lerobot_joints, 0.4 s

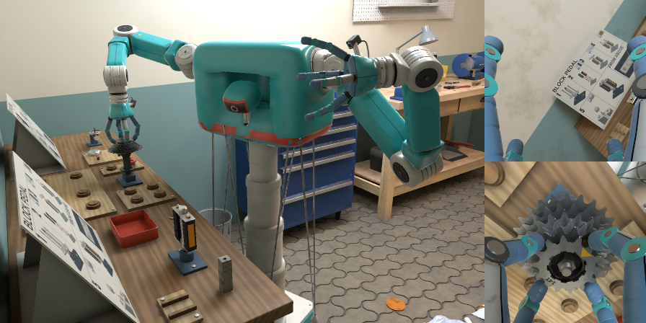R joints 45 104 -59 139 89 -69 -19, 276 -398 1022, 1 0 -100, 37 93 0, 56, tips 0 -33 124, 36 0 124, 0 36 124, -34 0 123. L joints 8 45 43 125 -70 75 -115, 371 367 1286, 63 -78 -7, -78 -62 -5, 126, tips 0 73 123, 73 0 123, 0 -73 123, -73 0 123. Torso joints 542. Base. Camera 1057 740 1397, -74 -58 -34, -61 79 -2
{"right_j1.pos": 45.1, "right_j2.pos": 104.1, "right_j3.pos": -58.8, "right_j4.pos": 138.8, "right_j5.pos": 88.7, "right_j6.pos": -68.8, "right_j7.pos": -18.8, "right_grip.pos": 44, "right_thumb_x.pos": 0.0, "right_thumb_y.pos": -33.5, "right_thumb_z.pos": 123.7, "right_index_x.pos": 35.7, "right_index_y.pos": 0.0, "right_index_z.pos": 123.6, "right_middle_x.pos": 0.0, "right_middle_y.pos": 35.5, "right_middle_z.pos": 123.7, "right_ring_x.pos": -33.7, "right_ring_y.pos": 0.0, "right_ring_z.pos": 123.3, "left_j1.pos": 8.3, "left_j2.pos": 44.6, "left_j3.pos": 43.4, "left_j4.pos": 124.6, "left_j5.pos": -70.2, "left_j6.pos": 75.1, "left_j7.pos": -114.9, "left_grip.pos": 100, "left_thumb_x.pos": 0.0, "left_thumb_y.pos": 72.7, "left_thumb_z.pos": 123.1, "left_index_x.pos": 72.8, "left_index_y.pos": 0.0, "left_index_z.pos": 123.1, "left_middle_x.pos": 0.0, "left_middle_y.pos": -72.8, "left_middle_z.pos": 123.1, "left_ring_x.pos": -72.8, "left_ring_y.pos": 0.0, "left_ring_z.pos": 123.1, "t1.pos": 541.5, "forward.pos": 0.0, "left.pos": 0.0, "turn_left.pos": 0.0}

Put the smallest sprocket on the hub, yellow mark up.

{"right_j1.pos": 45.0, "right_j2.pos": 103.9, "right_j3.pos": -58.9, "right_j4.pos": 138.7, "right_j5.pos": 88.5, "right_j6.pos": -68.7, "right_j7.pos": -18.7, "right_grip.pos": 43, "right_thumb_x.pos": 0.0, "right_thumb_y.pos": -34.5, "right_thumb_z.pos": 123.7, "right_index_x.pos": 34.7, "right_index_y.pos": 0.0, "right_index_z.pos": 123.6, "right_middle_x.pos": 0.0, "right_middle_y.pos": 34.5, "right_middle_z.pos": 123.7, "right_ring_x.pos": -32.7, "right_ring_y.pos": 0.0, "right_ring_z.pos": 123.3, "left_j1.pos": 8.3, "left_j2.pos": 44.6, "left_j3.pos": 43.4, "left_j4.pos": 124.6, "left_j5.pos": -70.2, "left_j6.pos": 75.1, "left_j7.pos": -114.9, "left_grip.pos": 100, "left_thumb_x.pos": 0.0, "left_thumb_y.pos": 72.7, "left_thumb_z.pos": 123.1, "left_index_x.pos": 72.8, "left_index_y.pos": 0.0, "left_index_z.pos": 123.1, "left_middle_x.pos": 0.0, "left_middle_y.pos": -72.8, "left_middle_z.pos": 123.1, "left_ring_x.pos": -72.8, "left_ring_y.pos": 0.0, "left_ring_z.pos": 123.1, "t1.pos": 541.5, "forward.pos": 0.0, "left.pos": -0.1, "turn_left.pos": 0.0}
